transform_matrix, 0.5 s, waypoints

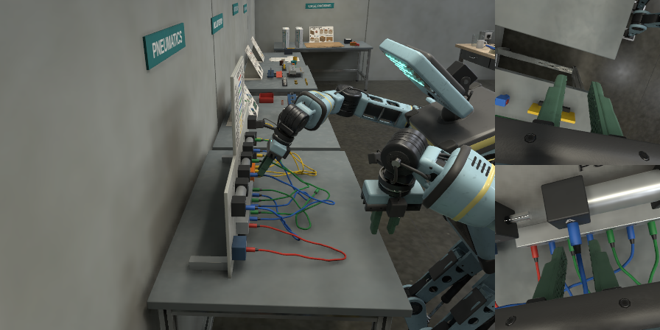R 686 -36 208, 50 1 -86, 0 -100 -1, 27. L 409 413 276, 2 -25 -97, -100 -5 0, 26. Base. Camera 655 1172 761, 6 -91 -40, -100 -6 -2
right matrix: 0.864 0.004 0.503 0.686 0.000 -1.000 0.007 -0.036 0.503 -0.006 -0.864 0.208; gripper: 0.027
left matrix: 0.047 -0.999 0.017 0.409 -0.967 -0.050 -0.251 0.413 0.251 -0.004 -0.968 0.276; gripper: 0.026
base: 0.000 0.000 0.000

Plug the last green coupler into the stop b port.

right matrix: 0.758 0.559 0.337 0.560 0.509 -0.829 0.231 -0.184 0.408 -0.004 -0.913 0.250
left matrix: 0.047 -0.999 0.017 0.409 -0.967 -0.050 -0.250 0.413 0.251 -0.004 -0.968 0.276
